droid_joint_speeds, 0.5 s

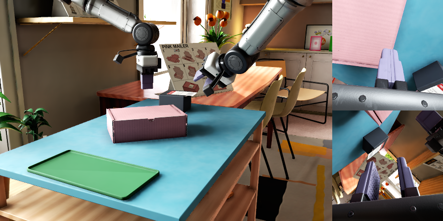R joints -24 70 -32 107 12 16 69, 307 -350 189, 61 65 -46, -33 74 59, 30. L joints 65 -11 -118 74 71 -63 33, 366 -153 152, 0 0 -100, 88 47 0, 0. Torso joints 553. Base. Camera -698 -441 341, 95 20 -25, 20 -98 0

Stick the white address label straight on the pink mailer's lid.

[1.19, -0.10, -0.85, -0.41, -0.51, 0.27, 1.27, 0.68, 0.00, 0.00, 0.00, 0.00, 0.00, 0.00, 0.00, 0.99, -0.001, 0.000, 0.000, 0.000]
